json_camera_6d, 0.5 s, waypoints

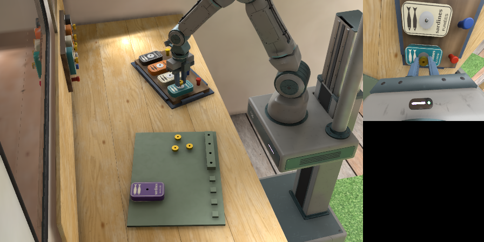R -4 -162 1846, 1 75 66, 77 -43 48, 22. Base. Camera 1174, -1 -75 -66
{"arm": {"position": [-0.004, -0.162, 1.846], "rotation": [-0.640, -0.501, 0.582, 0.768, -0.428, 0.476], "gripper": 0.022}, "base": [0.000, 0.000, 0.000]}

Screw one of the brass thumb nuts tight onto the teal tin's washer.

{"arm": {"position": [-0.004, -0.157, 1.851], "rotation": [-0.640, -0.502, 0.582, 0.769, -0.426, 0.477], "gripper": 0.019}, "base": [0.000, 0.000, 0.000]}
